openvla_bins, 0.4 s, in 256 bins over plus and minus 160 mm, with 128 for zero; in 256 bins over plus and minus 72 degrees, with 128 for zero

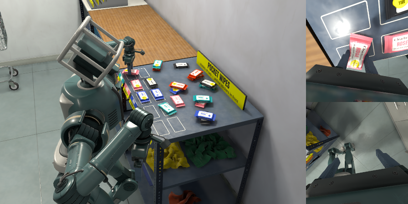R -40 223 1087, -1 81 58, -15 58 -80, 110. L -151 -207 2057, 0 81 58, -16 57 -80, 41. Base. Camera 1065, 1 -81 -58

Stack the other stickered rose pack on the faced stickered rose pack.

128 128 128 128 128 128 255 140 126 83 127 73 88 95 128 128 128
